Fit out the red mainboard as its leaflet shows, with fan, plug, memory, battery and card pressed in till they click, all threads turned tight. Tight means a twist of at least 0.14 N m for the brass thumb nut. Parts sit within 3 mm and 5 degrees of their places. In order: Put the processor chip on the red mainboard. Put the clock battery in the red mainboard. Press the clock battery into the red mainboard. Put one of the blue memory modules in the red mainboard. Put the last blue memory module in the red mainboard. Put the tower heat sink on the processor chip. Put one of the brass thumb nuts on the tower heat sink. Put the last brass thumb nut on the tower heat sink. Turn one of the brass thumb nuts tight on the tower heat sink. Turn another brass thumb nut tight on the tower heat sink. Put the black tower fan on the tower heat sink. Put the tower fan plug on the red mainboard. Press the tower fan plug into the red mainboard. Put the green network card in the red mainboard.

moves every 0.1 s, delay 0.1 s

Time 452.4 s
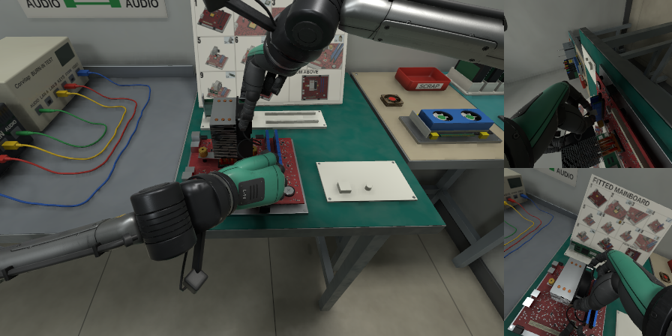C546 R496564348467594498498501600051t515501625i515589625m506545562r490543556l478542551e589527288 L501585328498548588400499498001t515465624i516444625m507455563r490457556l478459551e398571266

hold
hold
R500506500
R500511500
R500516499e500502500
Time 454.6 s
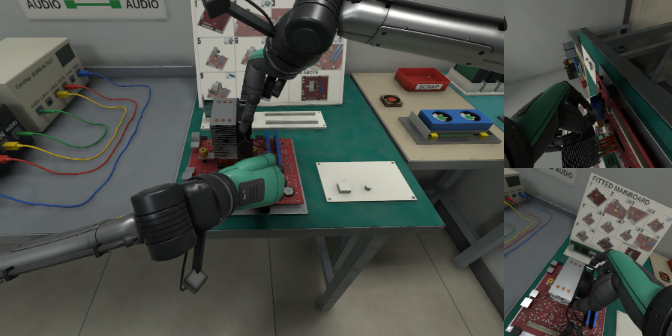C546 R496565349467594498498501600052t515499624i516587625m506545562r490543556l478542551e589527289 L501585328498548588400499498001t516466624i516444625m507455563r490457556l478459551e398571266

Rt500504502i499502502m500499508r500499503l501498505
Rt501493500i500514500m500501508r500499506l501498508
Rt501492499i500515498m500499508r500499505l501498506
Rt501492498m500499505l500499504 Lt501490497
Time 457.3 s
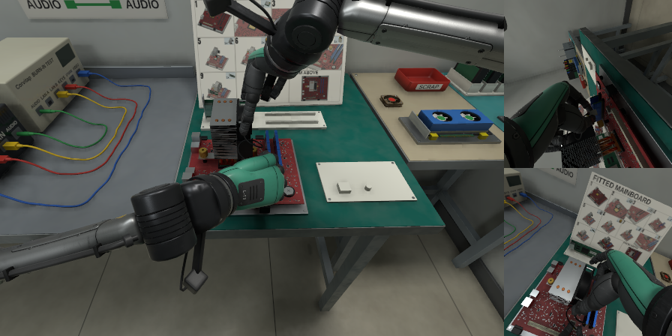C546 R496565349467594497498502600066t515492624i515602625m506543574r490540566l478539559e589527289 L501585328498548588400499498001t515465624i516444625m507455563r490457556l478459551e398571266

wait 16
Rt500502501i500498501
Rt500508501i500492501
Rt500507501i500493501
hold
Rt500498500i500497500
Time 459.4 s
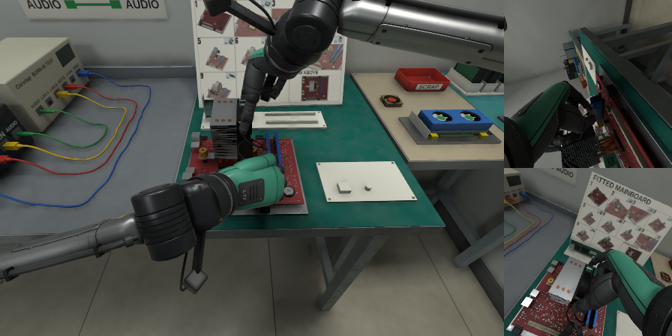C546 R496565349467594497498502600058t515496625i515595626m506543574r490540566l478539559e589527289 L501585328498548588400499498001t515465624i516444625m507455563r490457556l478459551e398571266

hold
Ri500497500
Ri500497500
Ri500497500
Ri500497500
Ri500497500
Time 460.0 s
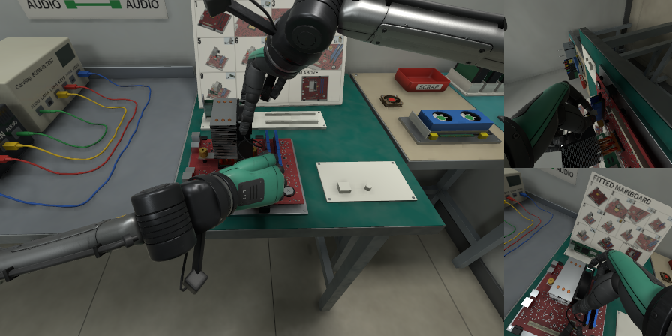C546 R496565349467594497498502600057t515494624i515588626m506543574r490540566l478539559e589527289 L501585328498548588400499498001t515465624i516444625m507455563r490457556l478459551e398571266

Ri500497500
Rt500509501i500493500m500500499
Rt500523502i501480499m500500497r500500497l501501498
Rt501536500i503467495
Rt501538498i503465494m500500497r500500497l501501497
Rt502537498m500500497r500500497
Ri503465494m500500497r500500497l500500498
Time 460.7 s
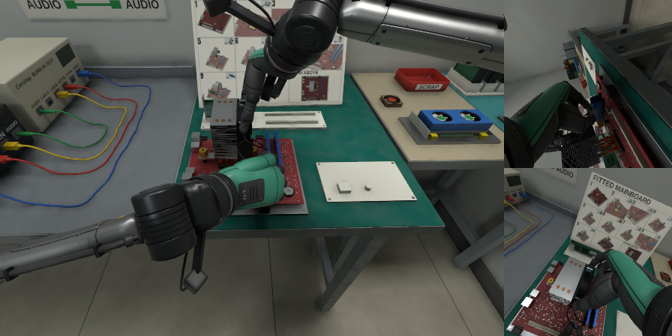C546 R496565349467594497498502600052t515499625i515587626m506543571r490540563l479540557e589527289 L501585328498548588400499498001t515465624i516444625m507455563r490457556l478459551e398571267

Rm500500497r500500497l500500498
Rm500500497r500500497l500500498
hold
R500498501m500500497r500501498l500501498 Lt502490496i501509497
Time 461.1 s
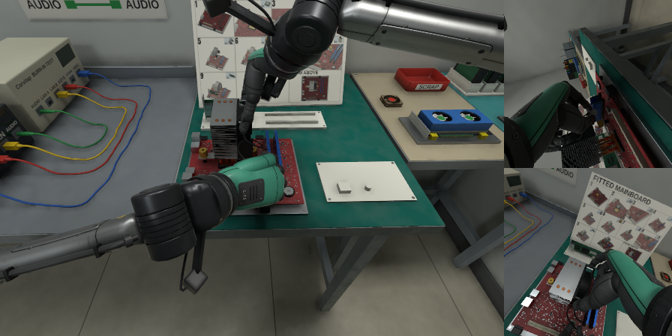C546 R496565349467594497498502600051t515499625i515587625m506544567r490540559l479540554e589527289 L501585328498548588400499498001t515465624i516444625m507455563r490457556l478459551e398571267

R500497501
R500496501
Rm500501498r500501499l500501498
hold
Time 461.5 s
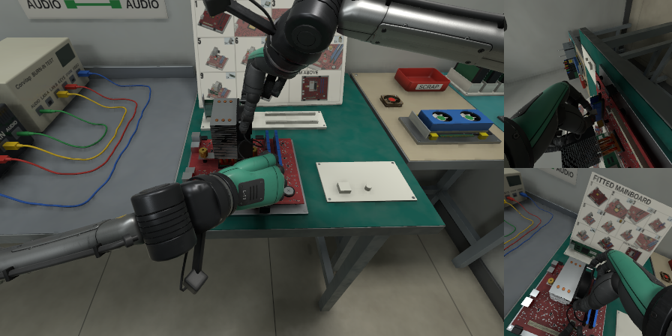C546 R496565349467594497498502600052t515499625i515587626m506544565r490541558l478541552e589527289 L501585328498548588400499498000t515465624i516444626m507455563r490457556l478459551e398571266

hold
R500498501t502535498i503466494r499501499
R500500501t501523501i502480500m500500503r500500502l501499502
Rt501504502i501502502m500498507r500499506l501499503
Rt500494500i500514500m500499508r500499505l500499505
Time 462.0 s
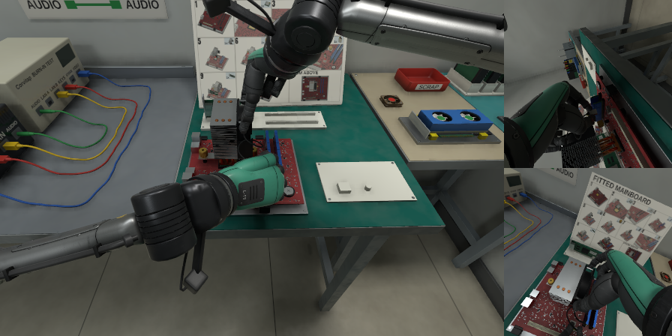C546 R496565349467594497498502600053t515498625i515588626m506544565r490541558l479541552e589527289 L501585328498548588400499498000t515465623i516444626m507455563r490457556l478459551e398571267

Rt500493499i500516498m500499507l500499504
R500499501t500494498m500501505r500500502 L500501500
R501488500i500503499r500500502l500500502 L500503499
R504476501500499500500t501500500r500500502l500500502 L500504497
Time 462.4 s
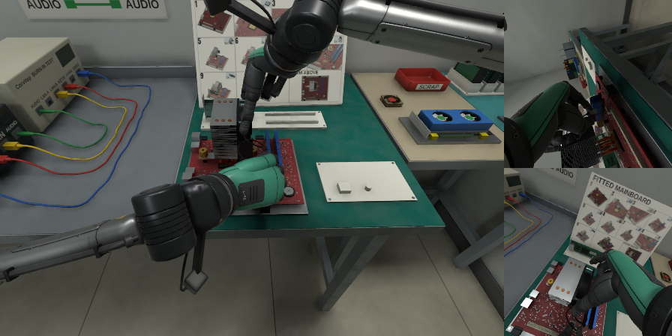C546 R496564349467594497498502600068t515490624i515603624m506543574r490541563l478540556e589527288 L501585328498548588400499498000t515465623i516444626m507455563r490457556l478459551e398571266

R509472506498497498500t500501500r500500502e499486498 L500505497
R515474514496495495500r500500502 L500506497
R523479525493491492500t500501500l500499501 L500506497
R528486533491489490500 L500505498
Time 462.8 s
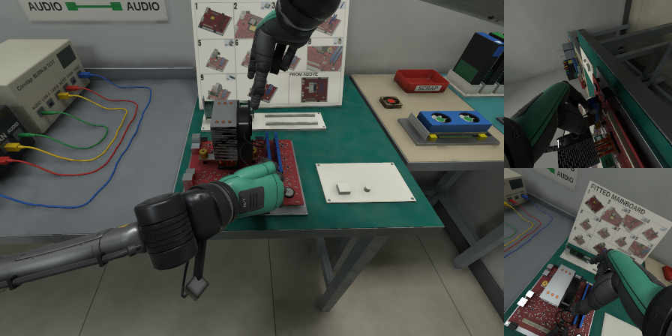C546 R501554354472596492492506599067t515491624i515602625m506544574r490541565l478540558e588523289 L501588328498548588400499498000t515465623i516444626m507455563r490457556l478459551e398573266

R525489530492490491500 L500503499
R518492521494492493500l501500501 L500502499
R510495510 L500501499
R503498503
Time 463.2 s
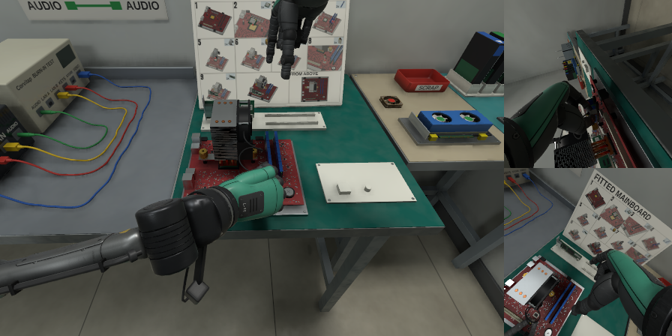C546 R511550364485596478480519596067t515492624i515603625m506544574r490541566l479539559e580520291 L501590327498548588400499498000t515465623i516444626m507455563r490457556l478459551e398574264

Lt501491498
hold
L500499501
L499497508499498500500
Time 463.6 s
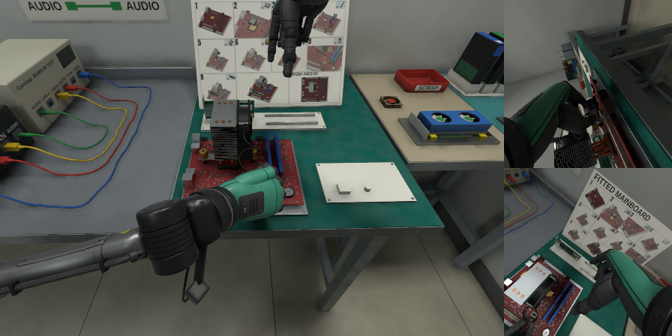C546 R511550364485596478480519596067t515492624i515603625m506544574r490541566l479539560e579520292 L501590327498548588400499498001t515465624i516444626m507455563r490457556l478459551e398574264

L498496515497496500500
L498498513495497503500
L499501507494499506500
L501502502493501507500
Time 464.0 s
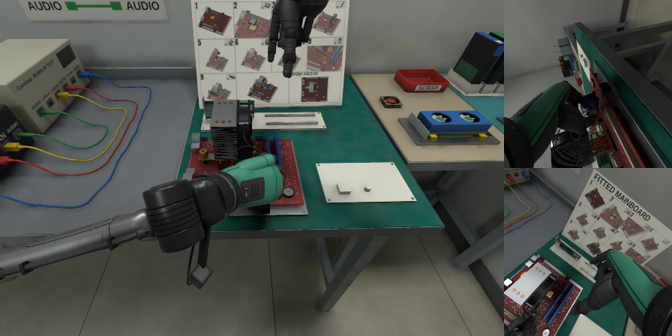C546 R511550364485596478480519596067t515492624i515603625m506544574r490541566l479539560e580520292 L500589332492553584400495494001t515465624i516444626m507455563r490457556l478459551e400572269

L501503501492501507500
L502503502490501507500
L502503502489501507500
L502501502493501505500
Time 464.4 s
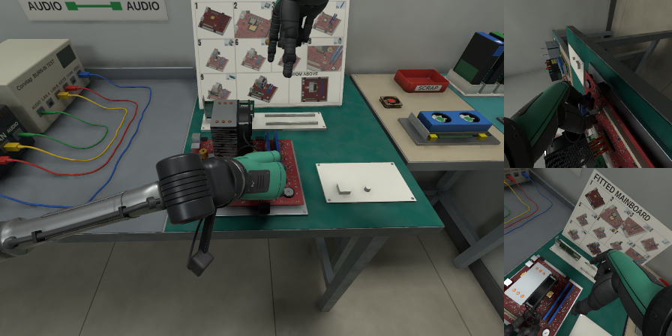C546 R511550365485596478480519596067t515492624i515603625m506544574r490541566l479539560e580520292 L501591332488562578401485497001t515465624i516444626m507455563r490457556l478459551e403569273

L502500502
L502500502
L502500502501500499500
L501501501507499494500
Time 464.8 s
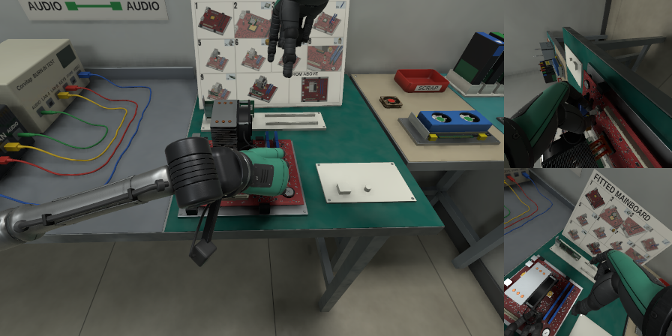C546 R511550365485596478480519596067t515492624i515603625m506544574r490541566l479539560e580520292 L502591333487564575402482498001t515465624i516444626m507455563r490457556l478459551e405567276

L499502499513498489500
L497502496515498487500
L497501495514499487500
L497502495512500489500
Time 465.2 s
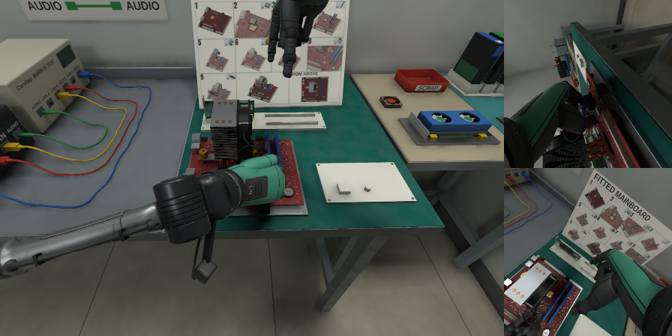C546 R511550364485596478480519596067t515492624i515603625m506544574r490541566l479539560e580520292 L501592333494552585400498494001t515465624i516444626m507455563r490457556l478459551e401573269

L497503497510500493500
L499501499502500501500
L501500500495500507500
L501499500495500507500
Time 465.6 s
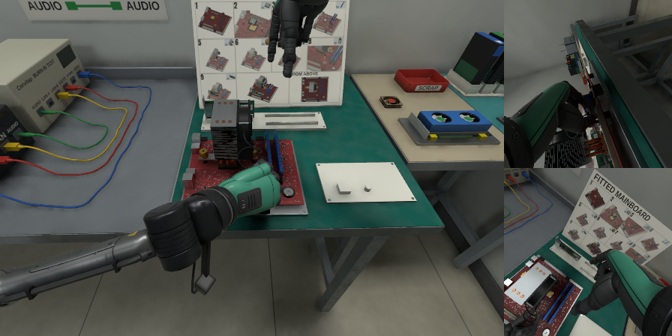C546 R511550364485596478480519596067t515492624i515603625m506544574r490541566l479539560e580520292 L501592332496545589400504494001t515465624i516444626m507455563r490457556l478459551e399577262

hold
L500500499
hold
hold
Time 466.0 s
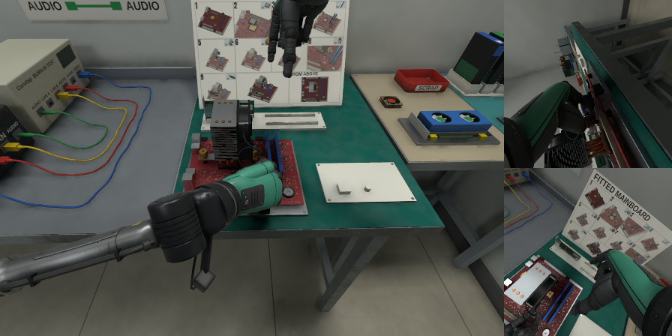C546 R511550365485596478480519596067t515492624i515603625m506544574r490541566l479539560e580520292 L501592332494548588400499494001t515465624i516444626m507455563r490457556l478459551e400575265

hold
hold
hold
L501500499
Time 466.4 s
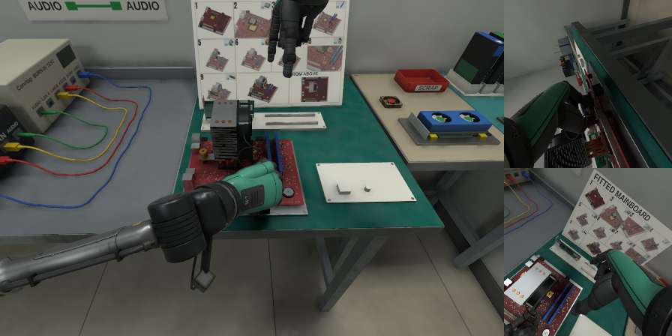C546 R511550364485596478480519596067t515492624i515603625m506544574r490541566l479539560e580520292 L501592332494548588400499494001t515465624i516444626m507455563r490457556l478459551e400575265

hold
hold
L500499500
L500498500
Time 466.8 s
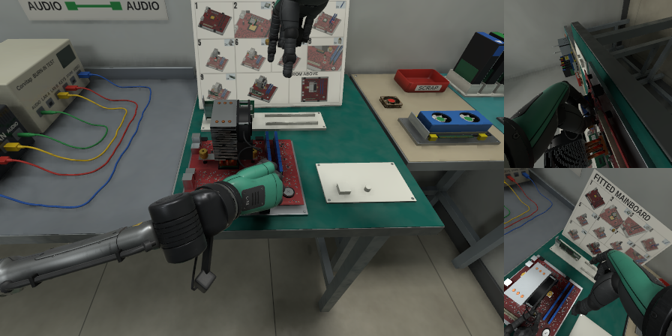C546 R511550364485596478480519596067t515492624i515603625m506544574r490541566l479539560e580520292 L501593332494548588400499494001t515465624i516444626m507455563r490457556l478459551e400575265

L500496500
L500495500
L500494499
L499494498497500500500
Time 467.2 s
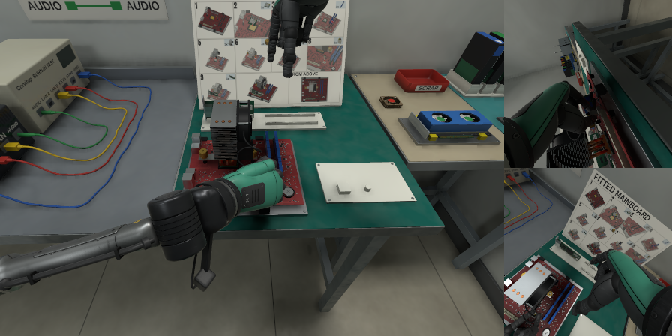C546 R511550364485596478480519596067t515492624i515603625m506544574r490541566l479539560e580520292 L501591332494548588400499494001t515465624i516444626m507455563r490457556l478459551e400575266

L499496498492501500500
L498498498488502500500
L498499498487502500500
L499499498490501500500
